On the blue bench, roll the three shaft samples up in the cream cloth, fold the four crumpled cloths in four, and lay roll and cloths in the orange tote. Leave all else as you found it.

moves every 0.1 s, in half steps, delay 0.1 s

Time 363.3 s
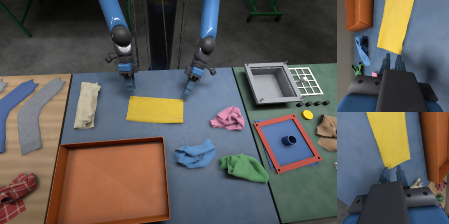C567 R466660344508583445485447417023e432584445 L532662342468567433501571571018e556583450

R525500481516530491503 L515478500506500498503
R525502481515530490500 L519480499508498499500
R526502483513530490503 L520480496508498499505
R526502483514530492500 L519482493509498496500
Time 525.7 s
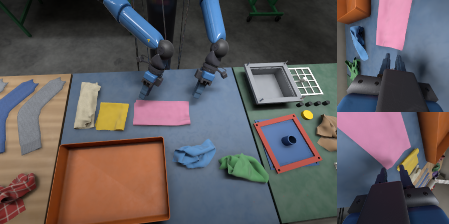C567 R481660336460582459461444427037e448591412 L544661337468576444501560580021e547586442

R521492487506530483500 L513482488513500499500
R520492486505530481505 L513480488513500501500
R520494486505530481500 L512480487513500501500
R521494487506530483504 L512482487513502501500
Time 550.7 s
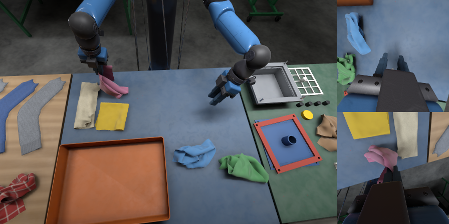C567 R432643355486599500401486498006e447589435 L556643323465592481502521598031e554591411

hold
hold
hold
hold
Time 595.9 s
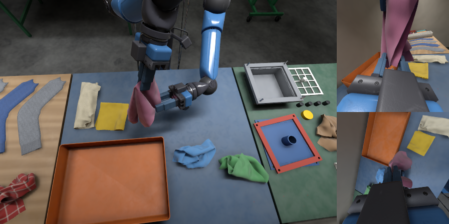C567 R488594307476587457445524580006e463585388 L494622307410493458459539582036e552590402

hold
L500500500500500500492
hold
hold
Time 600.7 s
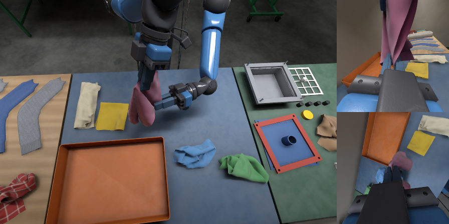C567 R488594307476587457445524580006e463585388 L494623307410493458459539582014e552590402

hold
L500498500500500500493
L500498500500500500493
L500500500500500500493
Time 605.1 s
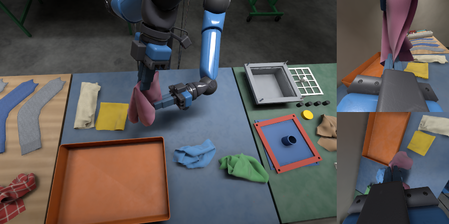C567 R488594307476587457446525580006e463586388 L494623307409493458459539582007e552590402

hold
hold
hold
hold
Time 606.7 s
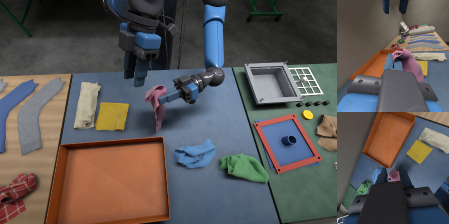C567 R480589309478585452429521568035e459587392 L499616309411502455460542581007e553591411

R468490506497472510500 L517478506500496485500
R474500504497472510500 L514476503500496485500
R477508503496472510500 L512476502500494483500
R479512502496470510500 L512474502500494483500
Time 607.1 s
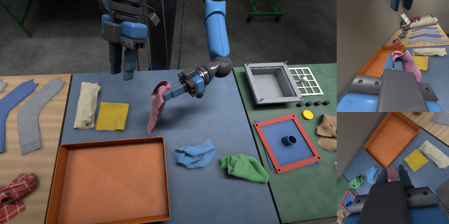C567 R474587311484583446415516550035e454589397 L503611310413512453463546580007e553591417

R479512502496470510500 L512474504501494482500
R480512504495472509500 L513474501501494482500
R480512504497472508500 L512472502500496483500
R479512502497472508500 L512474502501496482500
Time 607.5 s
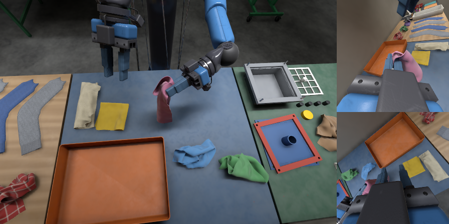C567 R469590312490580440405511530035e449591405 L505605310418524449466551579007e553591420

R481512501495472509500 L513474501501494482500
R482514503496472510500 L513474501500494483500
R480514504497470510500 L512474504500496483500
R482514503496470506500 L512474502501496480500
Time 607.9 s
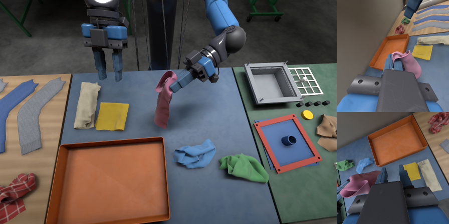C567 R465593312498578437400504508035e446591413 L508600311424535446470555578007e553591422

R484516504493472505500 L511474500501494480500
R489520504492472501500 L508478499501494480500
R491522506490472497500 L506482500501494480500
R493524505490472496500 L504482500501494480500
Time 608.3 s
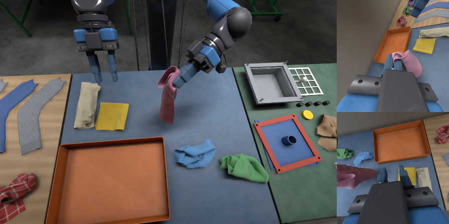C567 R461596313510575435401501485035e444591420 L511594311432546443475559577007e554591421

R494524507488472496500 L504482500503494480500
R494524507488472496500 L506482498502494478500
R494524507490472496500 L506480498500494478500
R494524507490472496500 L506480498501494480500
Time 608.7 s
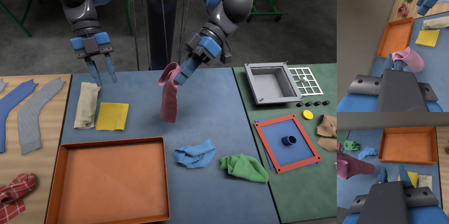C567 R460602314527569432407502464035e446590428 L512591311443557440481561577007e554591418

R494524507490472496500 L506482498501494480500
R494524507490472496500 L506482500500494478500
R494524507490472496500 L506482500502494478500
R497524510489472494500 L504482499503494480500
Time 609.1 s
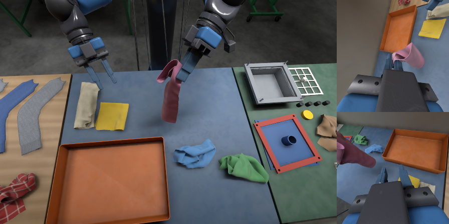C567 R459607315544562435416501445035e449590430 L513587311455565438487564576007e553591413

R504526509490472491500 L502486499501496480500
R506526510490474491500 L500490500501496482500
R509526512490474491500 L500490500501494482500
R510528513491472488500 L500490500500494483500
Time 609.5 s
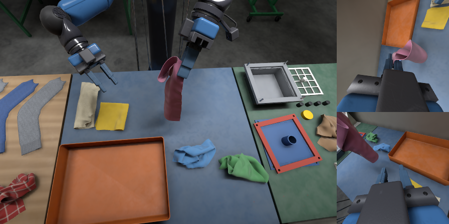C567 R459613318562553442431501427035e450590426 L514583310470572437494564576007e551591406

R509526512491474488500 L500490500500496483500
R506522510492478490500 L500492500500496485500
R506520510493480492500 L500494500501496487500
R505514507496486495500 L500494500501498491500
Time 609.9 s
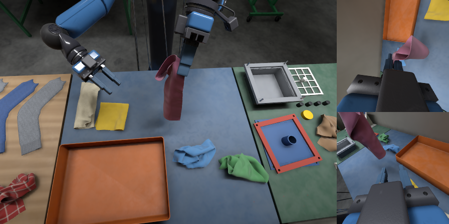C567 R461618320575544451445500417035e449591422 L514582310480574436499565576007e549590403

R504510505499490496500 L500496500501498493500
hold
hold
L500498500
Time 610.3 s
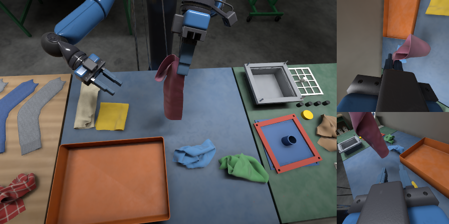C567 R462621321580540456452500412035e448591419 L514581310485576437501564577007e548590401

hold
hold
hold
hold
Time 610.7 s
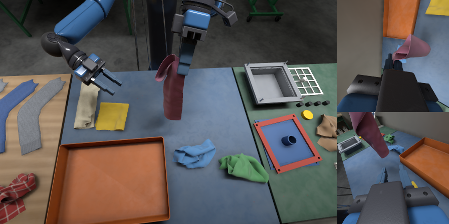C567 R462621321580541456452500413035e448591420 L514581310485576437501564577007e548590401

hold
hold
hold
hold
hold
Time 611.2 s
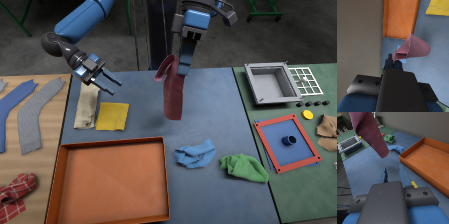C567 R462621321580541456452500413035e448591420 L514581310485576437501564577007e548590401

hold
hold
hold
hold
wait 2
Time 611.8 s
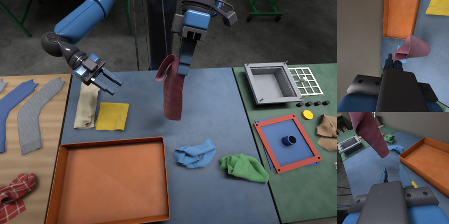C567 R462621321580541456452500413035e448591420 L514581310485576437501564577007e548590401

hold
hold
hold
hold
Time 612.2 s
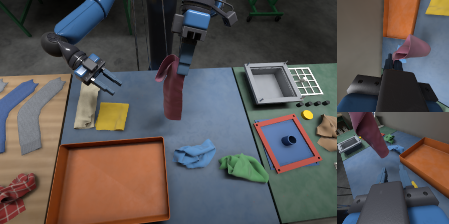C567 R462621321580541456452500413035e448591420 L514581310485576437501564577007e548590401

hold
hold
hold
hold
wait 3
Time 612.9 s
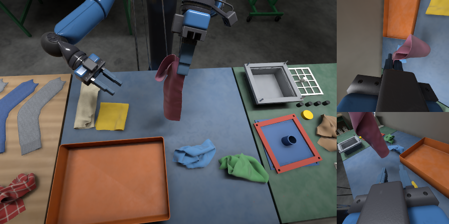C567 R462621321580541456452500413035e448591420 L514581310485576437501564577007e548590401

hold
hold
hold
hold
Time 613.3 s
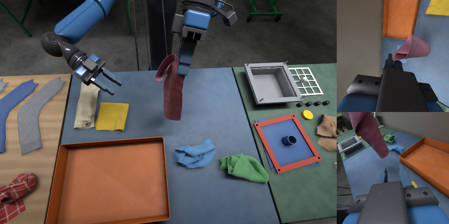C567 R462621321580541456452500413035e448591420 L514581310485576437501564577007e548590401

hold
hold
hold
hold
hold
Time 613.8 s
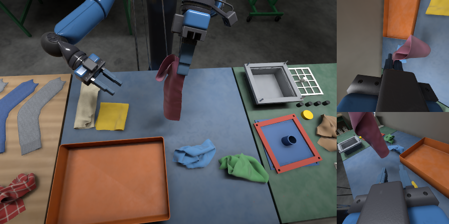C567 R462621321580541456452500413035e448591420 L514581310485576437501564577007e548590401

hold
hold
hold
hold
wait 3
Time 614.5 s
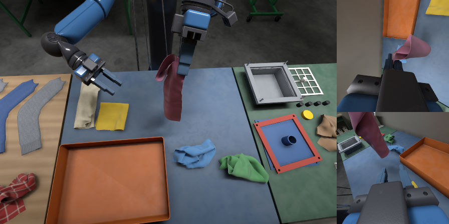C567 R462621321580541456452500413035e448591420 L514581310485576437501564577007e548590401

hold
hold
hold
hold
hold
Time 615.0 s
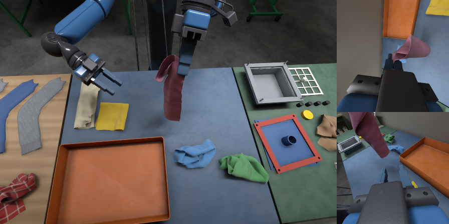C567 R462621321580541456452500413035e448591420 L514581310485576437501564577007e548590401

hold
hold
hold
hold
hold
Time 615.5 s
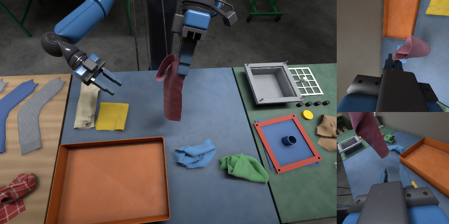C567 R462621321580541456452500413035e448591420 L514581310485576437501564577007e548590401

hold
hold
hold
hold
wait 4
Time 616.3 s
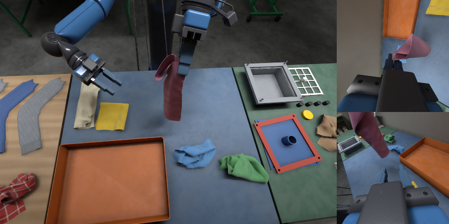C567 R462621321580541456452500413035e448591420 L514581310485576437501564577007e548590401

hold
hold
hold
hold
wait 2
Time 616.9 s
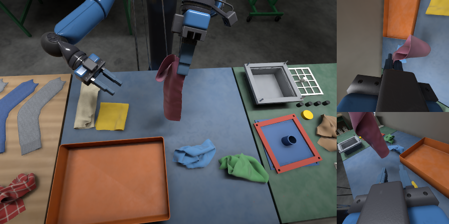C567 R462621321580541456452500413035e448591420 L514581310485576437501564577007e548590401

hold
hold
hold
hold
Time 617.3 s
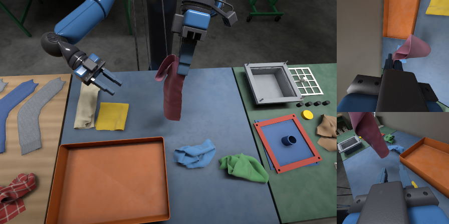C567 R462621321580541456452500413035e448591420 L514581310485576437501564577007e548590401

hold
hold
hold
hold
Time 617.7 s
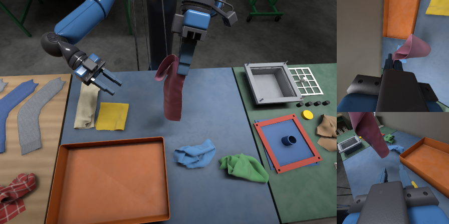C567 R462621321580541456452500413035e448591420 L514581310485576437501564577007e548590401

hold
hold
hold
hold
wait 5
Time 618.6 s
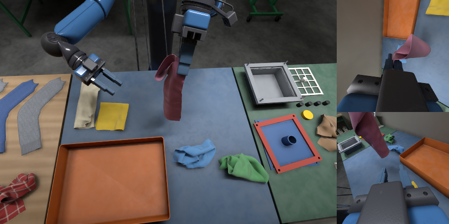C567 R462621321580541456452500413035e448591420 L514581310485576437501564577007e548590401

hold
hold
hold
hold
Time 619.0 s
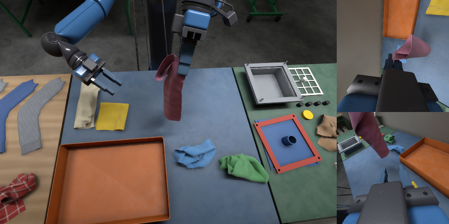C567 R462621321580541456452500413035e448591420 L514581310485576437501564577007e548590401

hold
L500500500499502498500
R504496499501498502500 L500502500
R506494498 L500504500501504497500
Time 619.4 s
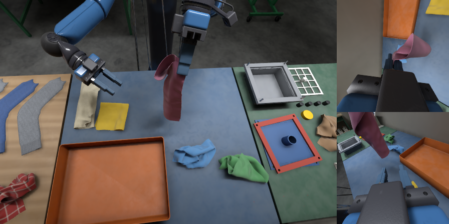C567 R462621321580541456452500412035e448591420 L514581310485576437502564577007e548590401

R508492499501498504500 L499506498502508495500
R510490498502498506500 L500506496501510493500
R513486495502498506500 L500508496503512492500
R515484494503496507500 L501510497505514491500
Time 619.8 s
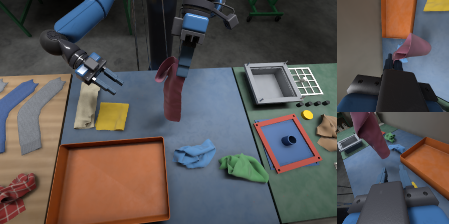C567 R464619320579544458453500412035e448591419 L514582310485577439510563577007e547590400

R517482493504496509500 L500512496504514490500
R517482493504496509500 L499512496504516488500
R517482493503496507497 L499512496504516488500
R517480493503496507500 L500512496504516490500
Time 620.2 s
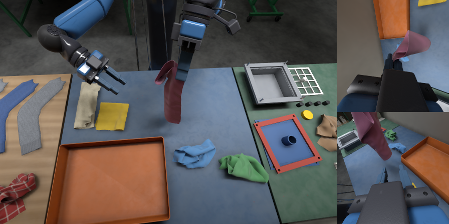C567 R468614319577551462456499410035e446591417 L514585308484581444525559577007e547589398

R515480494504496509500 L500512496504516490500
R517480495506496509500 L500512496503516490500
R517482495505496507500 L500514496504516490500
R517482493503496507500 L500512496504516488500
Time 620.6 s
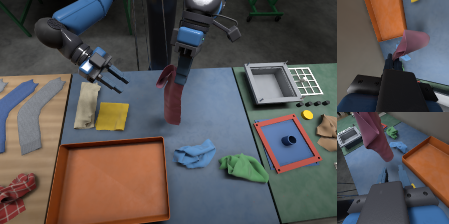C567 R471611318575557465458499409032e446591415 L514588307484583447537555575007e546589396

R517482493504496509500 L500512494504516488500
R515482494504496509500 L500512496504516490500
R515480494503496507500 L500510496504516490500
R515482494503496507500 L500510496503514490500
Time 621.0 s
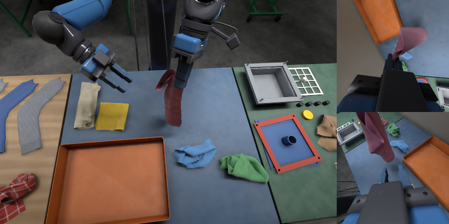C567 R475607316572562469461499408032e445591411 L514591306485587452551548571007e546589394

R513486495503496507500 L500508496501512491500
R511488496504496505500 L501508497501510493500
R508492499503498503497 L500506500502508495500
R506494498501498502500 L500502500
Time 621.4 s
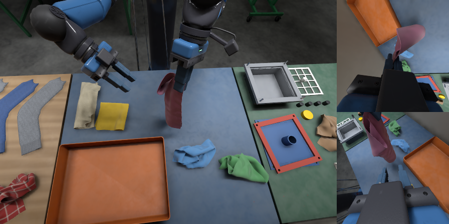C567 R477604315570566473464500407032e445591406 L514593305487588455560544567007e545588392

R504494499501498502497 L499502498501502497500
hold
hold
hold
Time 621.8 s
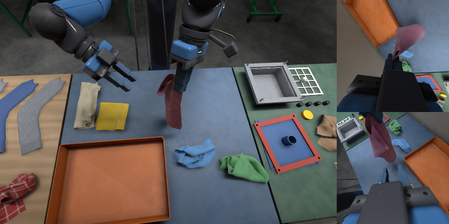C567 R478603315569567474465500407029e445591405 L514593305487589455561542567007e545588392

hold
hold
hold
hold
